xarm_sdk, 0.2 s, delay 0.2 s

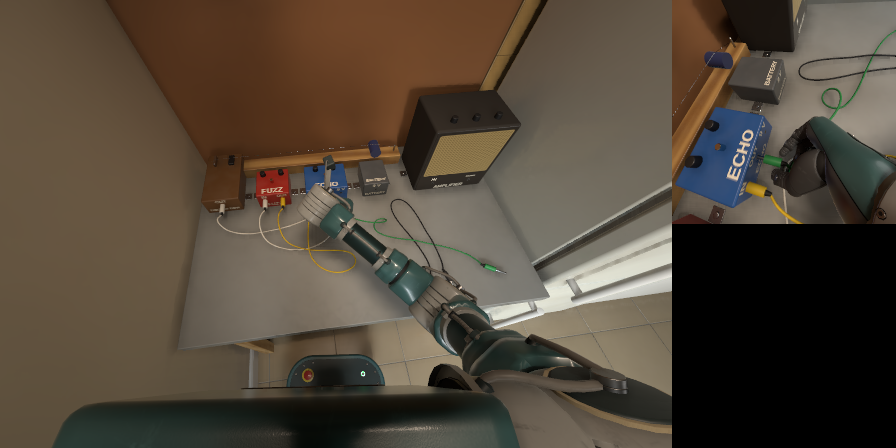R 566 7 42, 56 39 -73, 8 -90 -42, 10, tips 14 29 125, 15 65 125, 6 44 71, -10 41 63, -21 39 56. Base. Head -1 59. Camera 121 -3 670, 51 -1 -86, -2 -100 0
arm.set_servo_cartesian([566.5, 6.6, 42.0, -150.1, -32.6, -12.4])
arm.set_gripper_position(92)
arm.move_thumb(14.5, 29.0, 124.5)
arm.move_index(15.3, 65.1, 125.3)
arm.move_middle(6.0, 43.6, 70.9)
arm.move_ring(-9.7, 40.6, 63.2)
arm.move_little(-21.2, 39.0, 56.2)
base.move(0.0, 0.0, 0.0)
head.move(-1.3, 59.0)

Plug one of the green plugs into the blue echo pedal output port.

arm.set_servo_cartesian([555.7, 5.8, 40.2, -149.4, -33.7, -12.4])
arm.set_gripper_position(91)
arm.move_thumb(14.7, 29.9, 124.1)
arm.move_index(15.4, 64.6, 124.5)
arm.move_middle(6.3, 43.9, 74.0)
arm.move_ring(-9.8, 40.3, 65.4)
arm.move_little(-21.3, 39.0, 58.6)
